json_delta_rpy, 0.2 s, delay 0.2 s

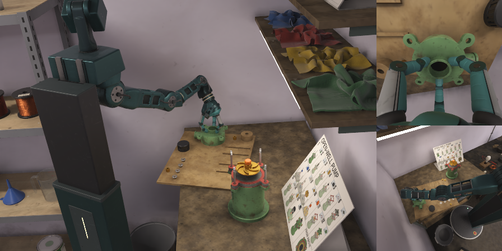R 621 -146 76, 0 0 -100, 29 96 0, 44, tips 0 -30 151, 26 15 151, -28 16 151. Base. Camera -928 -946 1041, 75 46 -47, 48 -87 -8

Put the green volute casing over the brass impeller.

{"arm": {"position": {"x": 0.2, "y": 0.0, "z": 24.0}, "grip": 0.20}}
